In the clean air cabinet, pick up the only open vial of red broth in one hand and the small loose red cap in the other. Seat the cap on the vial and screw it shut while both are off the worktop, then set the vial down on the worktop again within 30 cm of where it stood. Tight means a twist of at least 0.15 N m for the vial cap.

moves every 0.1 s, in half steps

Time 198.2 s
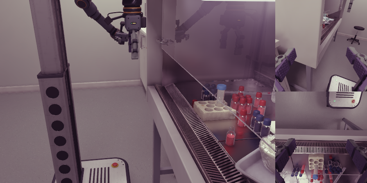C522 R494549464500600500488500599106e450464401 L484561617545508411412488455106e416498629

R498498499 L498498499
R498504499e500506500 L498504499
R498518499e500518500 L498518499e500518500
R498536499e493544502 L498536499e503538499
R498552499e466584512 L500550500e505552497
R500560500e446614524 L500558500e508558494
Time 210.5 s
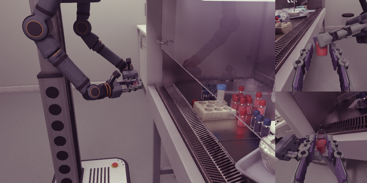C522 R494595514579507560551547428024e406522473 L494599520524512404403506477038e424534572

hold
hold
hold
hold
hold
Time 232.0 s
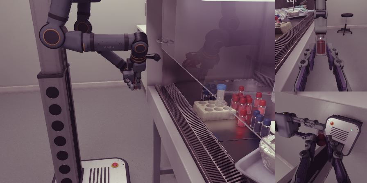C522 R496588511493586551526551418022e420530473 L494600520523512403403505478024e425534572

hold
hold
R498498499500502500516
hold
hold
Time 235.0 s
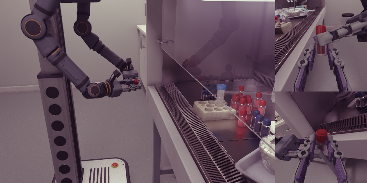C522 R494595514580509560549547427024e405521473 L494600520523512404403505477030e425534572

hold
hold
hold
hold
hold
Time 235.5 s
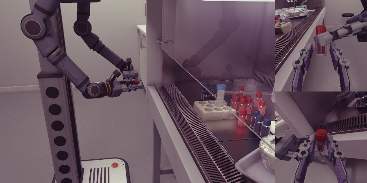C522 R494595514580509560549547427024e405521473 L494600520523512404403505477040e425534572

hold
hold
hold
hold
hold
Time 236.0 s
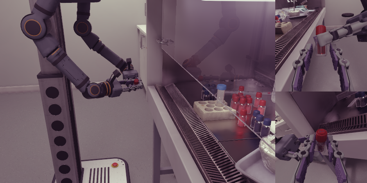C522 R494595514580509560549547427024e405521473 L494600520523512404403505477040e425534572

hold
hold
R499494496 L496498511
R501490490 L492496523
R507482479 L488494542
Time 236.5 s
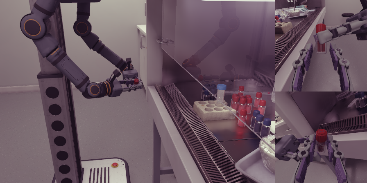C522 R494594513580510560549547427024e404521472 L494599521523512404403505477040e424534573

R515480469499500502500 L485492558500500500507
R533484450493502508500 L482490574
R554494434486504516500 L480488584498500499516
R575504420480510523500 L479488590
R589510409476516528500 L479488588500500500508
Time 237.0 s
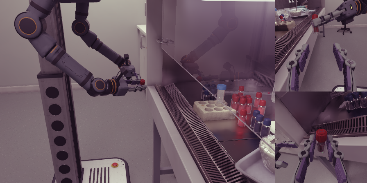C522 R503592501579520558544546423024e404520462 L490597538523512403403505477056e419534584

R595512403472524527500 L482490572500500500500
R595512397469530523500 L487492551
R592512394468536519500 L493496527
R588510388468540513500
R585508385470544507500
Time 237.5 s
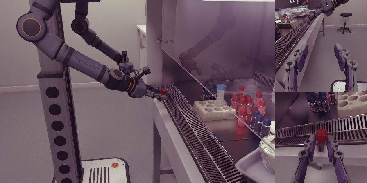C522 R524595479583545533519533408024e412522451 L487596549523512404403505477060e417533591

R581504382472548501500
R578504380472548497500
R574504379472550495500
R570504378473550491500
R566506377477550488500
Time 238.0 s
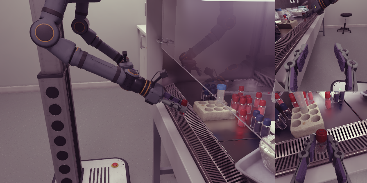C522 R541597452588546493485513402024e423527449 L487596549523512404403505477060e417533591

R563508373477548488500
R562512375478546489500
R562512382480542489500
R564512395484536491500
R569510413489524494500
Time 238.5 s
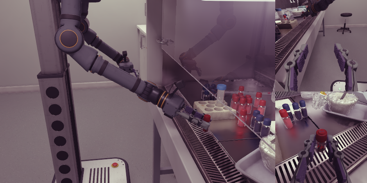C522 R555599427585535460457502410024e443532451 L487596549523512404403505477060e417533591

R574508430494514498500
R568508447
R557508462
R537508477
R523504487
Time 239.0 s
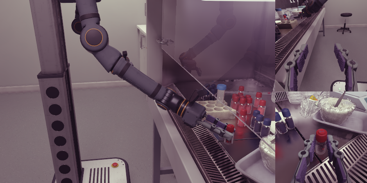C522 R571601413582532452449500414024e463531451 L488596549523512404403505477060e417533591

hold
R503498499
hold
hold
hold
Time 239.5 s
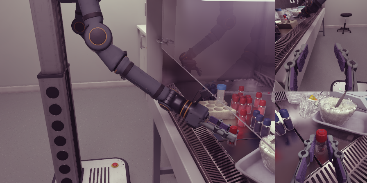C522 R572602412582532452449500414024e465531452 L487596549523512403403505477060e417533591

hold
R499496502
hold
hold
hold
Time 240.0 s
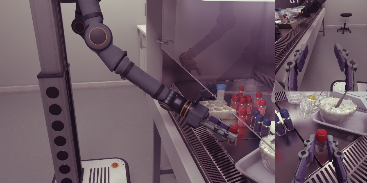C522 R572602412582532452449500414024e465531452 L487596549523512403403505477060e417533591

hold
hold
hold
hold
hold
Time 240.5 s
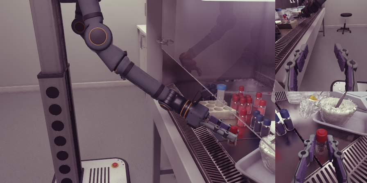C522 R572602412582532452449500414024e465531452 L487596549523512403403505477060e417533591

hold
hold
R498500499
R498502499
R499504502
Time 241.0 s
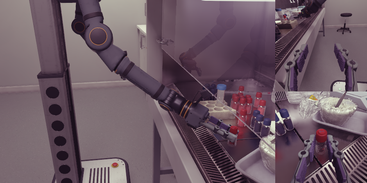C522 R572602412582532452449500414024e465531452 L487596549523512403403505477060e417533591

R497506501
R497498501
hold
hold
hold
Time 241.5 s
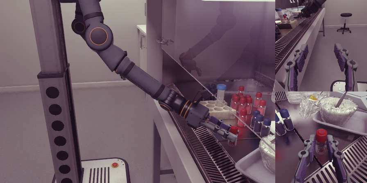C522 R573602412582532452449500414024e466531452 L488596549523512403403505477060e417533591

hold
hold
R497498501500500500518
hold
hold
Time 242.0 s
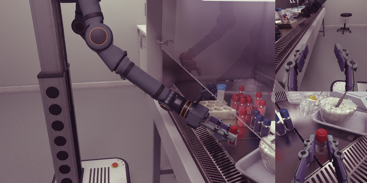C522 R572602412582532452449500414025e465531452 L487596549523512403403505477060e417533591

hold
hold
hold
R497496501
R487496506
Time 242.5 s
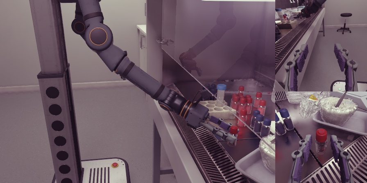C522 R572602412582532452449500414042e465531452 L487596549523512403403505477060e417533591

R475494513
R454492523
R436490529500500500503
R416490525
R403490514500500500507
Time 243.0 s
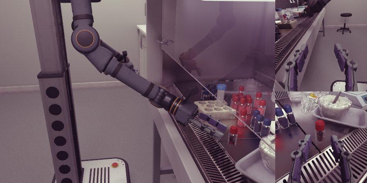C522 R562601417581533452449500414045e452532451 L487596549523512403403505477060e417533591

R391492499
R384492489499500497504
R383494484
R387494484
R407496488
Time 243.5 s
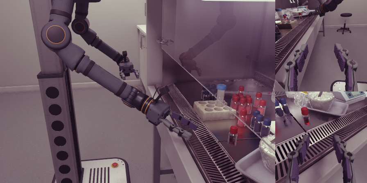C522 R537600415581533452449500414053e430527444 L487596549523512403403505477060e417533591

R431496492500500500500
R461496496
R484498497500500500503
hold
hold
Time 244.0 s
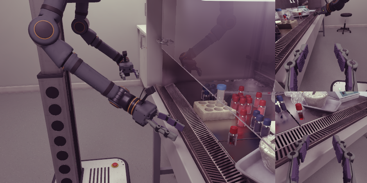C522 R528600414582533452450500414054e424524442 L487596549523512403403505477060e417533591

hold
hold
hold
hold
hold
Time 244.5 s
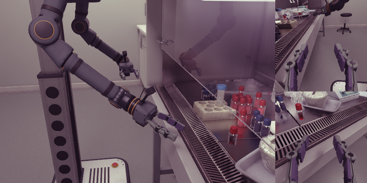C522 R528600414582533452449500414056e424524442 L487596549523512403403505477060e417533591

hold
hold
hold
hold
hold
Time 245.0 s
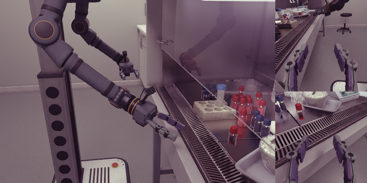C522 R528600414582533452449500414056e424524442 L487596549523512403403505477060e417533591

hold
hold
hold
hold
hold
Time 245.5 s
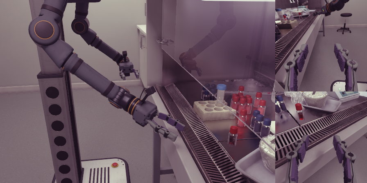C522 R528600414582533452450500414056e424524442 L487596549523512403403505477060e417533591

done
